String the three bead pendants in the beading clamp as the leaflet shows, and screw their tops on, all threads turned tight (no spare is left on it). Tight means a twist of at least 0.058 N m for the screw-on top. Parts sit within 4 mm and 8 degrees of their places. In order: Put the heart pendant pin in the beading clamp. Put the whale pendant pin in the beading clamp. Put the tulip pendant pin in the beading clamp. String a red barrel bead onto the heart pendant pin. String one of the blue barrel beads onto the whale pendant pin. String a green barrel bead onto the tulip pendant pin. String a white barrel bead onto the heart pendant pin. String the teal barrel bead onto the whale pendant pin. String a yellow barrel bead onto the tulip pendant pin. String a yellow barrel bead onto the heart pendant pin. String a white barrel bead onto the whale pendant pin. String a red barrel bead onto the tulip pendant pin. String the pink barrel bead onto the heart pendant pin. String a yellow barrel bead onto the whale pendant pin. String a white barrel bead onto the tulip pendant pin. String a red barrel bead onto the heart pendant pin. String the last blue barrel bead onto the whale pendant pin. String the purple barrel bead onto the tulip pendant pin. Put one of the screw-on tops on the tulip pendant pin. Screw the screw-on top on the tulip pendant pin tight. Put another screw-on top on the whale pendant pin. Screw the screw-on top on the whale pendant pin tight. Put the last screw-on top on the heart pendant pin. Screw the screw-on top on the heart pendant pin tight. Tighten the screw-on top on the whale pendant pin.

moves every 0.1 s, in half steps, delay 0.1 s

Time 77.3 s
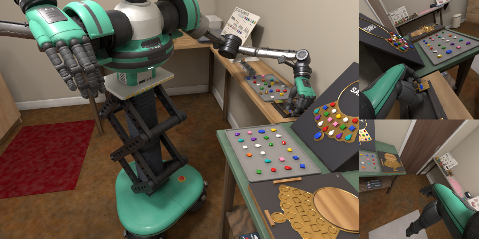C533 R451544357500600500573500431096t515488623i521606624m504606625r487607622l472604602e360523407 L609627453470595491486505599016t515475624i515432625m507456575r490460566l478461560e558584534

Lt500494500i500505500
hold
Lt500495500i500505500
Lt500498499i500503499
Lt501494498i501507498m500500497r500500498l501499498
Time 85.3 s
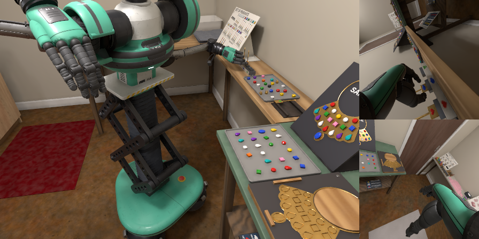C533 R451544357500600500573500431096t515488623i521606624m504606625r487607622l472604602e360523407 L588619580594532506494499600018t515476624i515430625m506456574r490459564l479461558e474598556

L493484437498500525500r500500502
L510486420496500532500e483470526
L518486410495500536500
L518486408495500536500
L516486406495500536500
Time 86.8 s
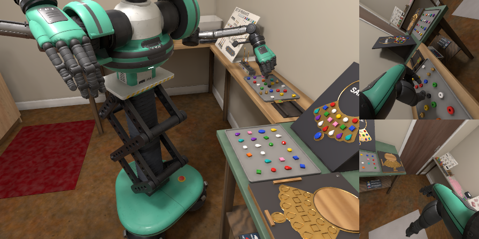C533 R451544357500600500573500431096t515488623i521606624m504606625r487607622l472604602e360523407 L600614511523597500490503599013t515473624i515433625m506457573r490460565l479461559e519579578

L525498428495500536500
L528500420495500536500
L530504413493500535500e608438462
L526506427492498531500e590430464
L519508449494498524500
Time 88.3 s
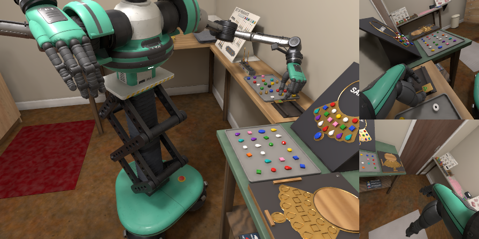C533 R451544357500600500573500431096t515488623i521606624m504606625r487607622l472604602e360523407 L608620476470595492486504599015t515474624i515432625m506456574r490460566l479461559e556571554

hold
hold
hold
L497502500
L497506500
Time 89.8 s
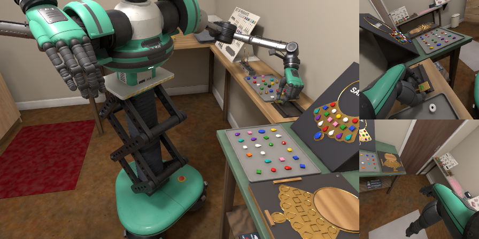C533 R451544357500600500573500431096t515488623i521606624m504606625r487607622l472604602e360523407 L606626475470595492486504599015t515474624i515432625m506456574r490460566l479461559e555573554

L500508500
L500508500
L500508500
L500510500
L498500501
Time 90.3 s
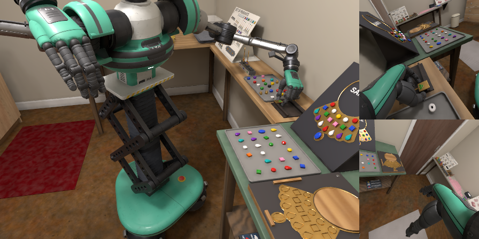C533 R451544357501600500573499431096t515488623i521606624m504606625r487607622l472604602e360523407 L606628475470595491486505599015t515474624i515433625m506456574r490460566l479461559e555574554

Li500499501
L500500500
hold
hold
hold
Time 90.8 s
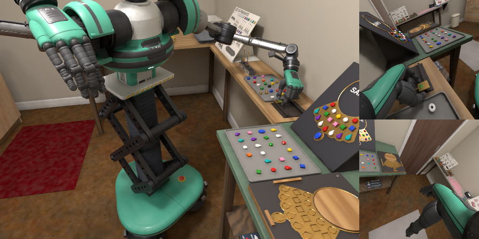C533 R451544357500600500573500431096t515488623i521606624m504606625r487607622l472604602e360523407 L606628475470595492486505599015t515474624i515432626m506456574r490460566l479461559e555574554

L501496502
L501492502t500498501i500504500
Lt500496501i500506500
L500498500499500498500i500507499
Lt500494500i500507500
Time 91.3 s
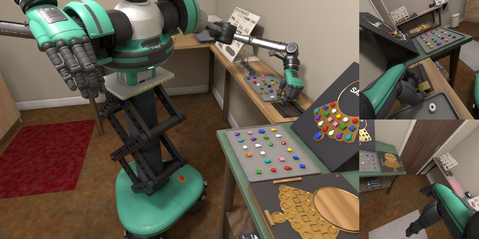C533 R451544357500600500573500431096t515488623i521606624m504606625r487607622l472604602e360523407 L606627475470595491486505599011t515472625i515436626m506456574r490460566l479461559e555574554

Lt500495499i500505499
Lt500491497i501509497m500500497r500500497l500500498
Ll501500497
Lt501488497i502511497m500500497r500500497
Lt501489498m500500497r500500497l501499497
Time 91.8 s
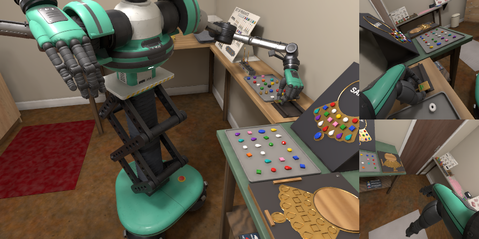C533 R451544357500600500573500431096t515488623i521606624m504606625r487607622l472604602e360523407 L606627475471595491486505599010t515472625i515437625m506456572r490460563l479461557e555574554

hold
L498494501m500500497r500500497l500500498
L498478501m500500497r500500497l500500498
L500462503
L499454511500500497500m500500497r500499498l500499498
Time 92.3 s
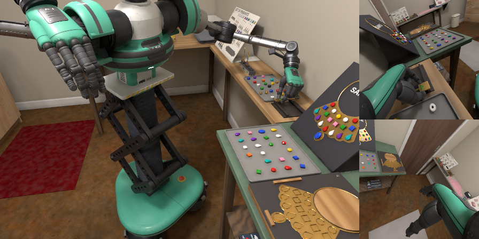C533 R451544357500600500573500431096t515488623i521606624m504606625r487607622l472604602e360523407 L606622476471595491486505599010t515472625i516437626m506456567r490460559l479460554e555571556

L497456524502500493500
L495468531501500486500e493438543
L494482532501500480500m500499499r499498499e487434546
L491488529503500479500e479462540
L489492533503502476500e458516537
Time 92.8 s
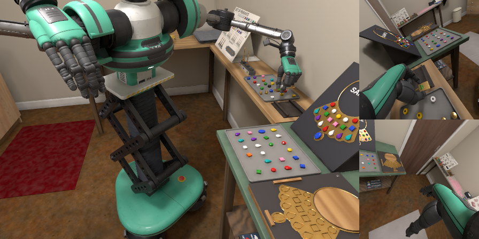C533 R451544357500600500573500431096t515488623i521606624m504606625r487607622l472604602e360523407 L605615483485599493487505599010t515471625i516437626m507455565r490458557l479459552e552558566

L488496547503502470500e436552540
L490494559505500466500
L489496563507498465500
L489494563505500464500
L487496564507500462500
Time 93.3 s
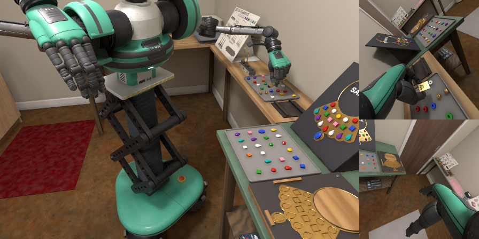C533 R451544357500600500573500431096t515488623i521606624m504606625r487607622l472604602e360523407 L603614498516599497489505599010t515471625i516437626m507455565r490458557l478459552e531572576

L489498563507500462500
L489498563505500464500
L488498566505500464500
L487498567505500464500
L487500570505500464500
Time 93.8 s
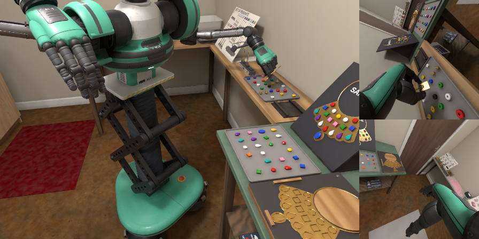C533 R451544357500600500573500431096t515488623i521606624m504606625r487607622l472604602e360523407 L601613516549587502490504599010t515471625i516437626m507455565r490458557l478459552e505580579

L486500576505500464500
L488500577505500464500
L488500577504500462500
L489500576504500462500t502489497l500499500
L489502576504500462500e432516464
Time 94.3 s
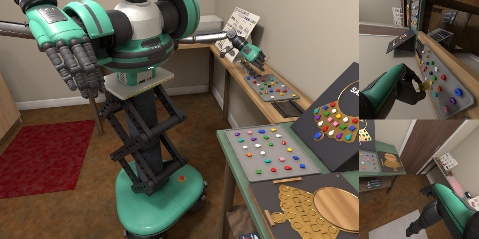C533 R451544357500600500573500431096t515488623i521606624m504606625r487607622l472604602e360523407 L599612537576564505491503600010t515471625i516437626m507455565r490458557l478459552e480585573

L490504577505500464500e446518462
L490508577505500466500e459530453
L490512577504500468500e475538450
L490516577503500473500
L492516568504500480500
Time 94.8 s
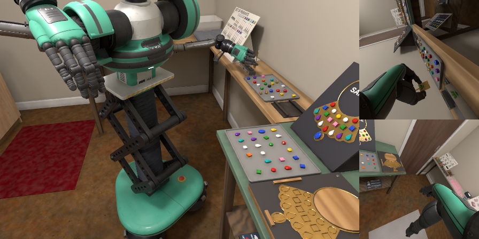C533 R451544357500600500573500431096t515488623i521606624m504606625r487607622l472604602e360523407 L596613558592538506492503600010t516471625i516437626m507455565r490457557l478458552e471593561

L496514551504500486500
L498510534501500492500
L499506517
L500502506502500499500
L500500503
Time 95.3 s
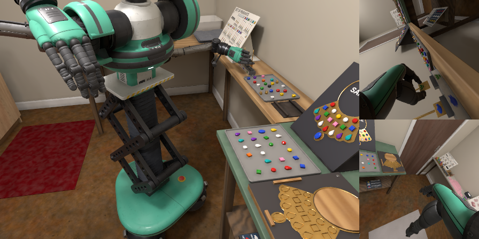C533 R451544357500600500573499431096t515488623i521606624m504606625r487607622l472604602e360523407 L596615566595531506493502600010t516471625i516437626m507455565r490457557l478458552e472596559

hold
hold
hold
hold
hold
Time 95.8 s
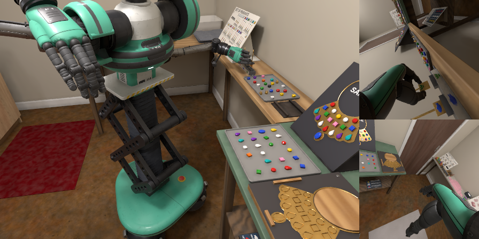C533 R451544357500600500573500431096t515488623i521606624m504606625r487607622l472604602e360523407 L596615566595531506493502600010t516471625i516437626m507455565r490457557l478458552e472596559

hold
L500502500
L499506498
L499508498501502502500
L499508498
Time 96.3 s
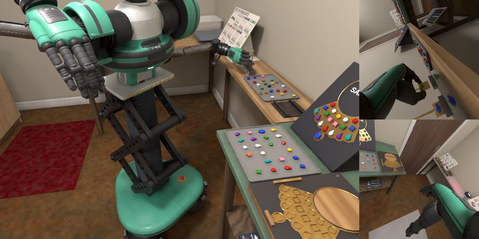C533 R451544357500600500573500431096t515488623i521606624m504606625r487607622l472604602e360523407 L596617566595531506493502600010t516471625i516437626m507455565r490457557l478458552e472596559

L500508500
L500508500
L500508500
L500508500
L500510500
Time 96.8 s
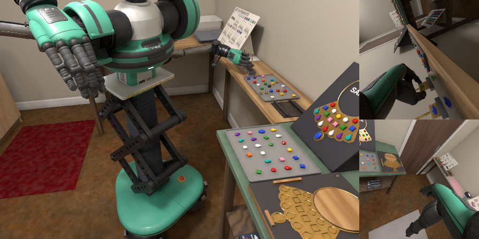C533 R451544357500600500573500431096t515488623i521606624m504606625r487607622l472604602e360523407 L596619566595531506494501600010t516471625i516437626m507455565r490457557l478458552e473596558

L500512500
L500510500
hold
hold
Lt500491498i501509498
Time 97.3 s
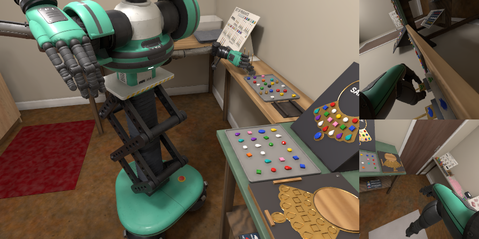C533 R451544357500600500573500431096t515488623i521606624m504606625r487607622l472604602e360523407 L596621566595531506494501600010t516471625i516437626m507455565r490457557l478458552e473597557

Lt500496499i500504499
Lt500501500i500499500
hold
Lt500502500i500498500
Lt500502500i500498500
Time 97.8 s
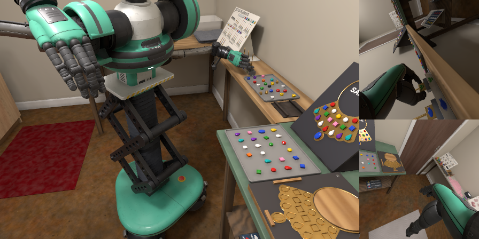C533 R451544357500600500573500431096t515488623i521606624m504606625r487607622l472604602e360523407 L596621566595531506494501600013t516473625i515435626m507455565r490457557l478458552e473597557

Lt500505500i500495500
Li500495499m500502503r500501504l501502503
Lt500502499m500501504l500501503
Lm500500506l501503504
Lm500500506r500500502l501502503
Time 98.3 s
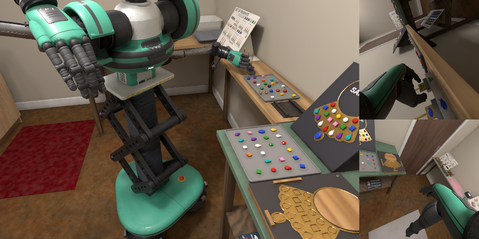C533 R451544357500600500573500431096t515488623i521606624m504606625r487607622l472604602e360523407 L596621566595531506494501600019t516477624i515430625m507456569r490459561l478460555e473597557

L489494499m500500505r500500502l501501503
L472490498i500501500r500500502
L463488497r500500502e467486492
L466488498r500500502l500500501e466478500
L479492500l500500501e477482504
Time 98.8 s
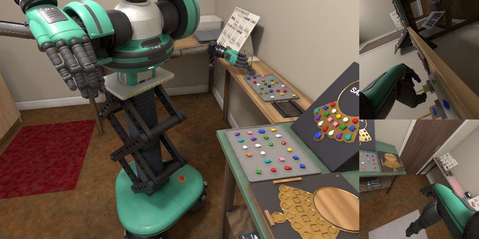C533 R451544357500600500573500431096t515488623i521606624m504606625r487607622l472604602e360523407 L589619566595531506493501600019t516477624i515430625m507456574r490459564l479461558e467594556

hold
L499500498r500501501
hold
Lr500501501
R498490501e498492501 L500492500e507510483
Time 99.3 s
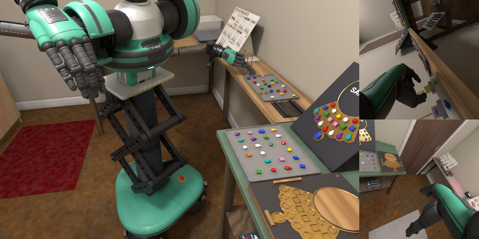C533 R451544357500600500573500431096t515488623i521606624m504606625r487607622l472604602e360523407 L588618566595531506494501600019t516477624i515430625m507456574r490460565l479461559e465593556

R498476501e496478501 L501476502e514516467
R498460501499500498500e496464498 L501460502499500498500e517506464
R498450501e498458494 L500450500e515490471
R498446501e499454493 L500448500e511480480
R500456500e499456493 L500456500e509476486
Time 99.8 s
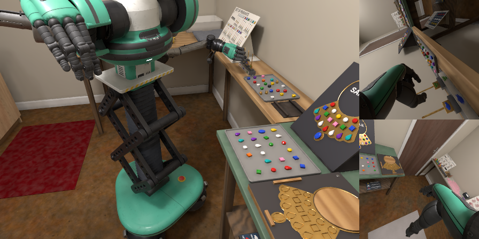C533 R451533357501600499573499431096t515488623i521606624m504606625r487607622l472604602e359514406 L588607566595531505494502600019t516477624i515430625m507456574r490460566l479461559e469593549

R502462499e498460494 L500462500e506472489
R502460499e499458493 L502460499e506470489
R502462499e499456496 L500460500e508468491
R502472499501500502500e497454500 L500470500501500502500e506468489
R502488499e498468501 L500486500e506482489
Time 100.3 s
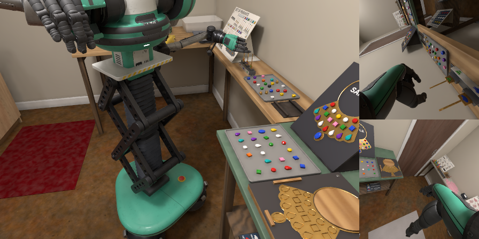C533 R451523357501600500573499431096t515488623i521606624m504606625r487607622l472604602e359503405 L588597566595531506494502600019t516477624i515430625m507456574r490460566l479461559e471585546

hold
hold
hold
hold
L504498480498498504500e490492506
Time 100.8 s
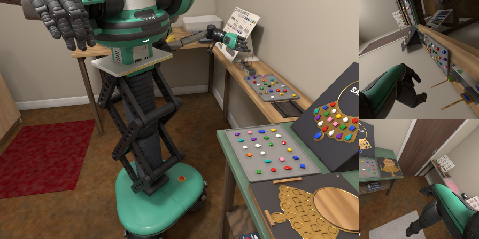C533 R451523357500600500573500431096t515488623i521606624m504606625r487607622l472604602e358501405 L588597566595531506494501600019t516477624i515430625m507456574r490460566l479461559e471584545

L511500458496496511500t499496500i499504500e479484518
L526508435494492521500e482474540
L538518416492490528500i500504500e497468561
L548524408491490532500t500498500i500503500e522468574
L550528409490490535500t501494499i501507498m500500498r500500498l500499498e551468583
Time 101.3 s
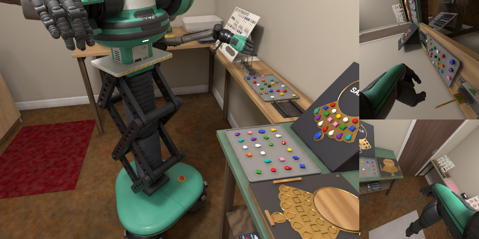C533 R451523357500600500573500431096t515488623i521606624m504606625r487607622l472604602e358501405 L596601548586551510486505599013t515473624i515434625m507456574r490460566l479461559e471578557

L552530407490490535500t500501500i500501500m500500501r500500501l500500501e573480566
L553530406490490535500t500500501i500498500r500500501
L555530407490490535500t500502501
L556528409492490533500
L556528412492488533500
